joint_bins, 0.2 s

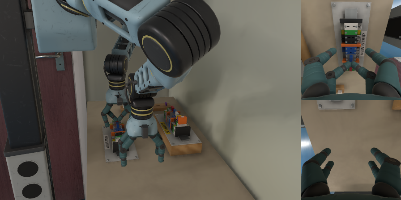R joints 66 70 -127 138 -146 62 -86, 206 -232 97, 0 0 -100, 99 -15 0, 92, tips 19 -54 131, 19 54 131, -19 54 131, -19 -53 131. L joints 73 11 -128 120 -128 66 -66, 202 28 88, 0 0 -100, -99 15 0, 66, tips 18 41 131, 19 -41 131, -19 -6 128, -19 6 129. Torso joints 857. Base. Camera -5 -832 542, 34 86 -39, 94 -35 3

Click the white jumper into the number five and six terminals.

128 128 128 128 128 128 128 210 128 128 128 128 128 128 128 128 128 128 128 128 132 136 129 135 129 129 132 123 128 121 128 128 136 128 128 109 133 128 147 133 128 128 128 128
